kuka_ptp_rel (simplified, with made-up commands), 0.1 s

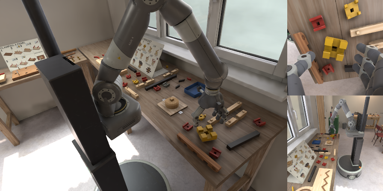R joints 36 27 -3 121 -7 38 -26, 414 -282 118, 0 0 -100, 91 -41 0, 102, tips 0 -64 176, 30 61 178, 0 61 178, -30 61 178. Torso joints 793. Base. Camera -184 -590 754, 47 66 -58, 76 -64 -11

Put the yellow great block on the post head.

PTP_REL {A1 -0.26, A2 1.37, A3 -0.42, A4 -0.10, A5 1.01, A6 -1.47, A7 1.78}
GRIP(101.9)
